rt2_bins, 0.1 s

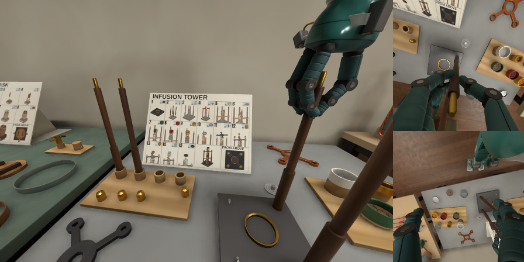R 250 -303 1164, 0 -1 -100, 0 100 -1, 126, tips 0 -75 146, 12 74 147, -12 74 147. L 477 -118 1021, 1 0 -100, 36 -93 0, 4, tips 0 8 145, 12 -15 146, -12 -12 146. Base. Head 15 23. Camera 197 25 1074, 89 24 -39, 27 -96 0

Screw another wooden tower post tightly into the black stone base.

0 128 128 128 128 128 128 0 128 128 128 128 128 128 128 128 128 127 128 128 128 127 88 255 128 129 129 128 127 129 128 127 129 128 128 128 128 128
